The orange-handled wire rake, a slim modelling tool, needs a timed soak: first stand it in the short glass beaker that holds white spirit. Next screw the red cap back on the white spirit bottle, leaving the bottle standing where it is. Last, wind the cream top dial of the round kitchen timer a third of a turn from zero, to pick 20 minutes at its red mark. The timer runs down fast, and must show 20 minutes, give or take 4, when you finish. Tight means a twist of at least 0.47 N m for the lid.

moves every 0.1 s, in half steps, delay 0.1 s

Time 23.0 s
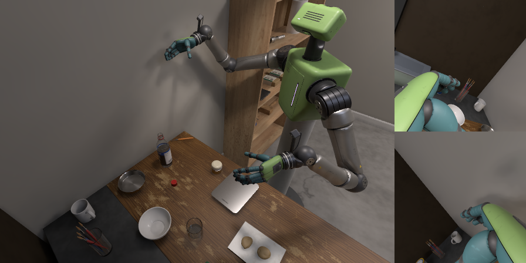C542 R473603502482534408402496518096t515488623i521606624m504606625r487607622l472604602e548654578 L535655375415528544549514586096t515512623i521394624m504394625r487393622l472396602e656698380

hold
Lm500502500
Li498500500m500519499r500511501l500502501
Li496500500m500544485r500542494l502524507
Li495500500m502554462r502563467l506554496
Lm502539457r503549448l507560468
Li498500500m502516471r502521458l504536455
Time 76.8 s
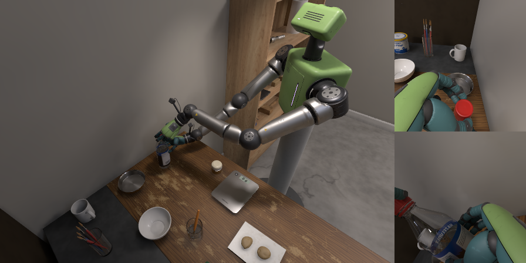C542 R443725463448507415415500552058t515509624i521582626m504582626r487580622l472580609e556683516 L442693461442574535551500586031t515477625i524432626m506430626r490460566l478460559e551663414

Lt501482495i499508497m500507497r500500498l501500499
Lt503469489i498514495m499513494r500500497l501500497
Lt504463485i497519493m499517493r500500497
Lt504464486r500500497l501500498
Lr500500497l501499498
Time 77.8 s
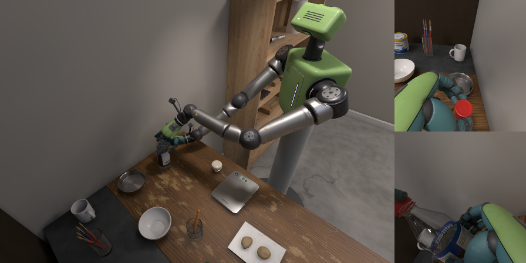C542 R443725463448507415415500552058t515510624i521582626m504582626r487580622l472580609e556683516 L442693461443574534551500586027t515475624i523434625m505432624r490460559l479460553e550663414

Rt501526496r500496499 L498500499500520500500
L497498497500526500500r499499499l500499499
L497498497502528501500e507496461
L499498497502530501500
L499498497502530501500t501463485m500515495r500499499l500500499
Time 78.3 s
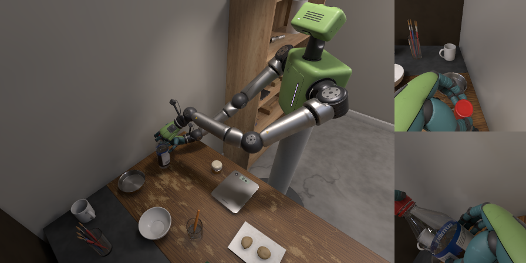C542 R443725463447507415415500553058t515509624i521582626m504582626r487580622l472580609e556683516 L441693461449574543565500576027t517476624i523434625m505433624r490459557l478458552e552663408

L498496499502526501500
R500500500500500500500 L500500500500494500500
hold
Rt502523497i500485498m500491499r500497500l500496500
Rt501516498i500488499m500493499
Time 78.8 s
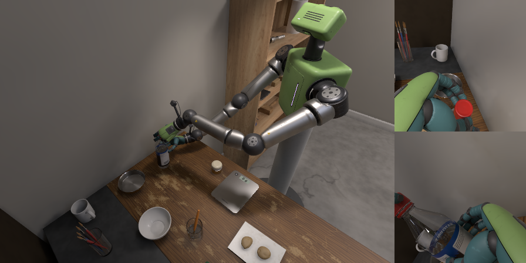C542 R443726463446507416416499554054t515512624i521581626m504581626r487578622l472580609e556683516 L441693461452574547571501571027t516475624i523434625m505433625r490458556l478458551e552663406

Rt501510499i499491499m500495499r500499500 L502502501
Rt501508500i499493500m500497500 L501502503500504500500
L498502499500514500500
Rt501508500r500499500 L496502498501522498500
L496502498503526499500
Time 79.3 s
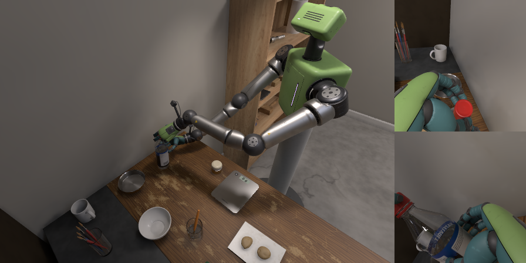C542 R443726463447507416415499553055t515511624i521581626m504581626r487578622l472576609e556683516 L441693461454575549574501568027t515475624i523434625m505432625r490458556l478458551e552663404

L497502501502528501500t501464485r500499499
Rr500499500 L498502499502530501500
L499500502501528498500e499484484
L498500504501520498500e496484489
R500500500500500500500t501505499m500499499r500499500 L501502498500490500500e502508505
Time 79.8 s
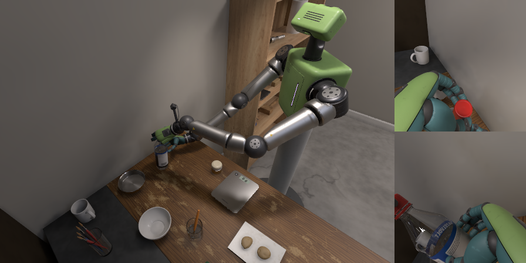C542 R443726464447507416416500554050t515514624i521579626m504578626r487576622l472576609e556683517 L441693460468575558588501548027t514475624i523434625m505432625r490457556l478458551e553661400

Ri500496499
Rt501506499i500493499m500496499l500497500 L501502503
Rr500499500
Rl500497500
Rt500505500m500498500l500498500 L500502500500506500500t506464485i498518494m500518493
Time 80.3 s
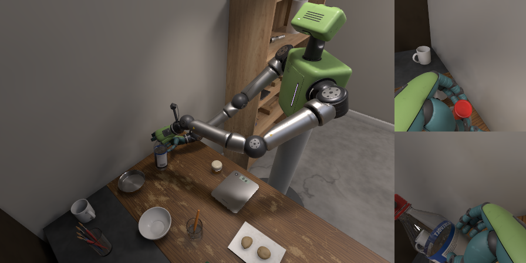C542 R443726464446507416416500554042t516518624i521575625m504575625r487575622l472574609e557683517 L441693460465575556585501552027t512475624i523434625m505431625r490457556l478458551e553661401

Rt500505500i500495499r500499500 L498502499502516501500
Rl500498500 L497502501502522501500
Rt501505499i500494499m500499500 L497502501500524500500
Rt500505500i500496500r500499500 L497502501500526500500
L496502500503526499500t507464485
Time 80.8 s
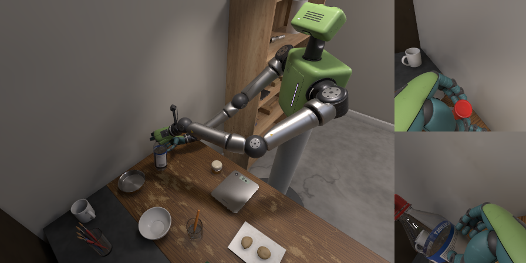C542 R443726464446507416416500554036t516522624i521573625m504573625r487574622l472571609e557684517 L441693460473575561592501539027t512475624i523434625m506431625r490457556l478458551e552660400

L497502503503526499500
Rr500499500 L498500504500526500500
Rt500504499i500495500m500497500l501497500 L500500504500520500500
Rt500505499m500496500r500499500 L500500504m500516495
Rt500506499i500495499m500496500r500499500l500497500
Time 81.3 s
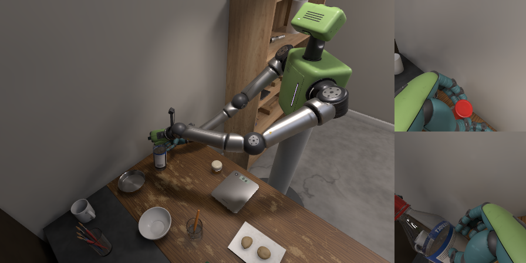C542 R443726464446507416416500554030t516526624i521570625m504571625r487573622l472570609e557684517 L440693459486575565598502518027t514475624i523434625m506432624r490457556l478458551e551658402

Rt500506499i500495499m500496500r500499500l500497500
Rt500506499i500494499r500498500
Rt500501500i500498500m500499500r500499500
R500500500500500500500r500499500 L500500500500500500500
Rt500499500r500499500
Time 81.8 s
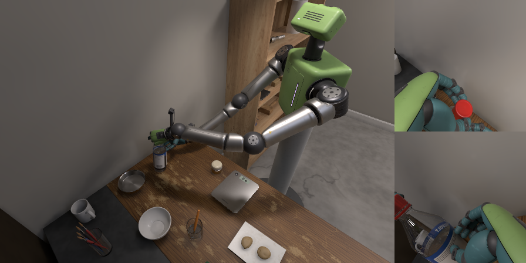C542 R443726464446507416416500554020t515531623i520565625m504566625r488571622l473565609e557684517 L440693460487575565598502517027t513475624i523434625m506432624r490457556l478458551e551658402

hold
Rt500502500i500497500m500498500l500498500
Rt501504500i500496500r500499500
Rl500498500
Rt501500500i501500500m500501500r500501500l500501500
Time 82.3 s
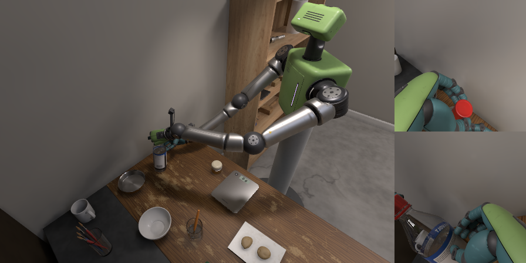C542 R443726464446507416416500554018t515531623i520564625m504565625r488570622l473564609e557684517 L440693459487575565598502517027t514475624i523434625m506432625r490457556l478458551e551658402

Rt500486503i501513503m500514503r500512502l499512501
Rt499468503i500528503m500531503r500521502l498530498
Rt500463500i500538499m500535501r500531500l499532495 Lt507464485m499517494
Rt500471496i500528496m500524498r500520499l501524494
Rm500513497r500515498l501513495
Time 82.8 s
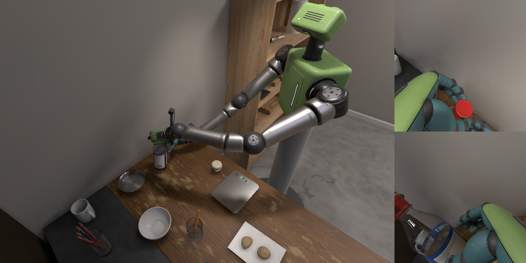C542 R443726464446507416416500554075t515503627i521591628m504593628r487592624l471591608e557684517 L440693460487575565598502517027t514475624i523434625m506432625r490457556l478458551e551658402

Rl501506497
hold
Rl500501499
hold
hold
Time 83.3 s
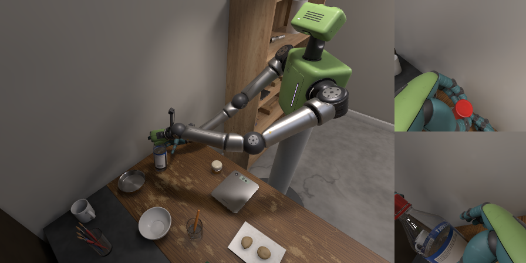C542 R443726464446507416416500554096t515488623i521602625m504606625r487607622l472602603e557684517 L440693460487575565598502517027t515475624i523434625m506432624r490457556l478458551e551658402

hold
hold
hold
L500498500
L500494500
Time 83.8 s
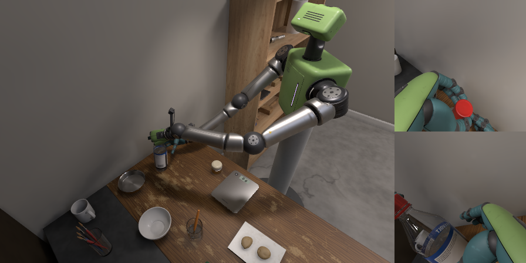C542 R443726464446507416416500554096t515488623i521602625m504606625r487607622l473601604e557684517 L440693460487575565598502517027t515475624i523434625m506432624r490457556l478458551e551658402

L500488500
L501484503503496499500
L501482503505488498500
R500498500 L504488502506472496500i498520493m500515494
R499498497i500503499 L507494503507456494500
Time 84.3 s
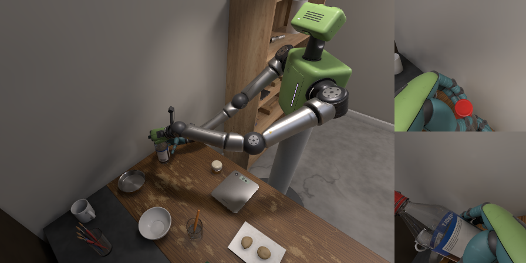C542 R443726464446507416416500554096t515488623i521603625m504606625r487607622l473601604e557684517 L440691460485574565598500521026t517474624i523433625m505433625r490457556l478458551e551657401

R500496496 L510496507510446493500
R500494496500498500500 L509498509513442495500
R500496496 L511498509514438498500
R500494496500498500500 L511500509512438499500
R499494493l500502499 L510500511509440500500
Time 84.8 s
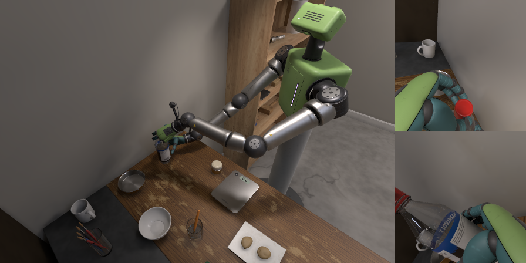C542 R442725463447507416415500553096t515488623i521606624m504606625r487607622l473601604e557684517 L441691461458569558576493564026t516474624i525434625m506432625r490457556l478458551e553662402

R499494497500498500500l499503498 L508500512506446501500
R498492495e494496508 L508502512506454501500e491500553
R501498498500498500500 L507504508504464500500
R499496497 L504504506502476501500
R501500498l500502499 L502504505500486500500
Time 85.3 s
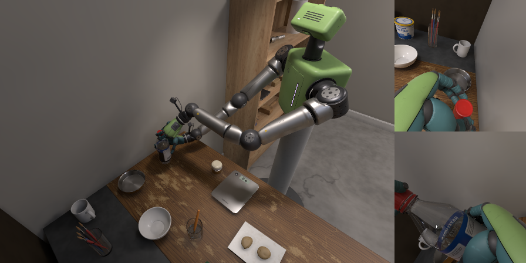C542 R442724462448507415414500552096t515488623i521606624m504606625r487607622l472601604e556683518 L443691463435566537540488591026t515474624i525434625m506432625r490457556l478458551e551665415

Rl499504498
Rl499503498
Ri500499500
hold
Rl500500501
